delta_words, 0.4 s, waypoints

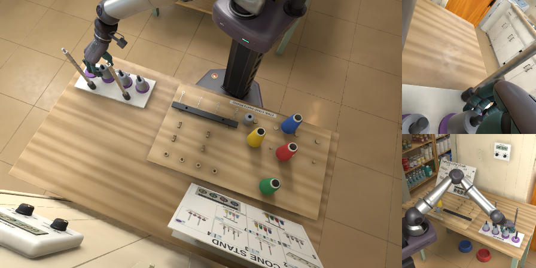R -375 800 559, -1 100 -1, -77 -1 -64, 32, tips 15 23 124, 21 70 125, 4 70 125, -12 64 122, -27 67 109. Base. Camera 871, 2 94 34, 100 -2 0

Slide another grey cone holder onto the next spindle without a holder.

R down 11 tipaway 0 close 1t500499500i500501500m500501500r500501500l500501500 B500500500
